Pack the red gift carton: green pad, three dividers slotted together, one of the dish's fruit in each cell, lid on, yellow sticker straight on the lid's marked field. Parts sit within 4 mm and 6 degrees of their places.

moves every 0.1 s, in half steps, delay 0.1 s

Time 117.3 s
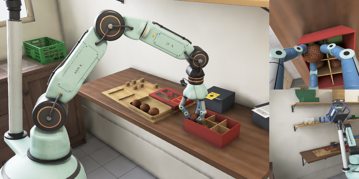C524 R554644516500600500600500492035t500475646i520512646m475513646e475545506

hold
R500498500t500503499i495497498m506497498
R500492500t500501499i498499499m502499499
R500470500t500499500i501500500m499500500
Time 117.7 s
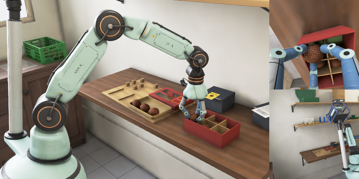C524 R554644516500600500600500492035t500475646i520512646m475513646e475545506

R497450503t500497500i502502500m498501500
R476448522504500489500t500496500i504503500m496502500
R451458544507500478500t500486500i514508500m488507500
R432472561510500471500t500486500i515508500m489507500
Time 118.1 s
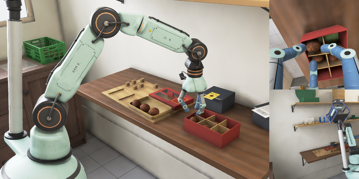C524 R551635519506600502599494492042t500471646i523513646m472514646e465538506

R425488566512502471500m492506500
R425498568511502477500i506504500
R424500571511502485500
R424500571509502494500t500499500
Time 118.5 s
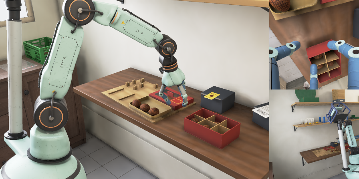C524 R537632532524597509597477490068t500458646i536521646m463521646e449530506

R424500571506500501500
R428502570504500507500
R428504572503502512500
R428504572496502519500
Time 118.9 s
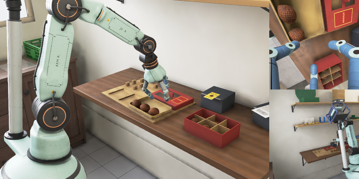C524 R518633549525596513597477487069t500457646i537521646m463521646e438527505

R430504571489500525500
R439506565484500530500
R445508557482502531500
R448518553482502531500
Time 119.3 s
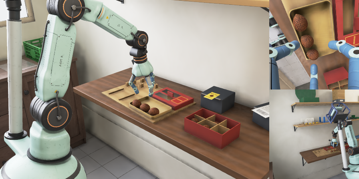C524 R505634561510599506599491488069t500457646i537521646m463521646e441529509

R453530547482502529500
R470542531488500519500
R486546511496500509500
R496528501
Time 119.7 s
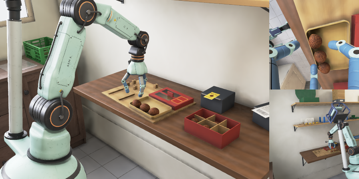C524 R495640570492599493599507486069t500457646i537521646m463521646e449534519

hold
hold
R500500500
R500502500500502500500t500504500i496498500m504498500
R502512498498516498500
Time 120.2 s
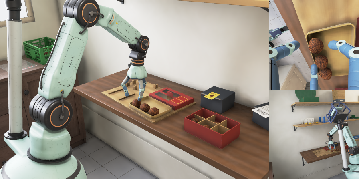C524 R494643571490599493599509486069t500457646i537521646m463521646e451535521

R503526497495528497500i496497500m504498500
R501540496498524498500t500504500i496497500m504498500
R497544497500514500500t500504500i496497500m504498500
R498528498i496498500m504498500
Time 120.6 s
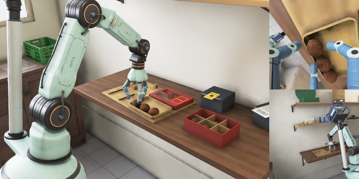C524 R494649570490599492596507472060t500461646i533519646m467519646e452537522

Rt500504500i496498500m504498500
Rt500504500i496498500m504498500
Ri496498500m504498500
Rt500504500i496498500m504498500
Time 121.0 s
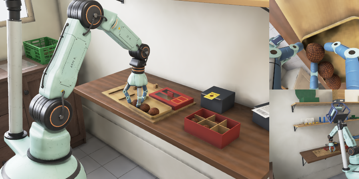C524 R494652570490599493595507469049t500467646i528516646m472516646e453538523

Ri496498500m504498500
Rt500504500i496498500m504498500
Rt500503500i496498500m504498500
Rt500504501i501500500m499500500
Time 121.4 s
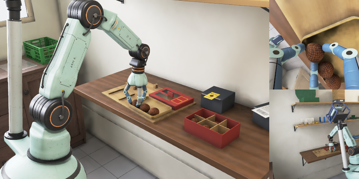C524 R494652570490599493595507470040t500472646i524514647m476514647e453538523

Rt500503501m499500500
Rt500499501i499499500m501499500
Rt500502498i494497498m506496498
Rt500505497i489494496m511494496
Rt500508497
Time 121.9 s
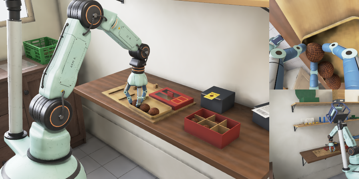C524 R494652570490599493595507470039t500473646i524513646m476513647e453538523

Rt500507498
Ri490495497
Ri490494496m510495497
R500498500
R500494500
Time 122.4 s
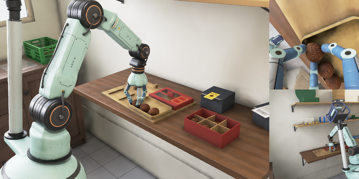C524 R494652570490599493595507470036t500474646i523513646m477513646e453538523

R500490500t500507497i489494496m510495496
R500484500
R500478500
R502470500500500498500
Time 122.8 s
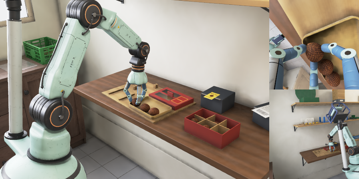C524 R494649570490599493595507470036t500474646i523512646m477512646e453537523

R505458495501502496500
R511448487505502493500
R528454469511504485500
R544468451515504476500
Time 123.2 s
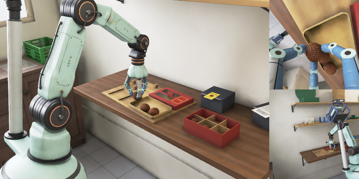C524 R496640568495600496595504469036t500474646i523512646m478512646e449534518

R552480441518506469500
R554488441518506469500
R559490435518506469500
R564490430515506468500t500507498i490493495m509494496
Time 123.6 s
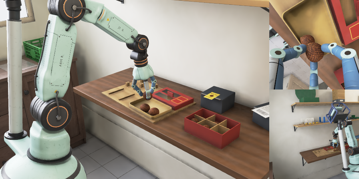C524 R510636554519598511592487463036t500474646i523512646m478512646e439527506

R566490428512508473500
R570492427509508477500
R575492424504510483500
R575494424499510488500
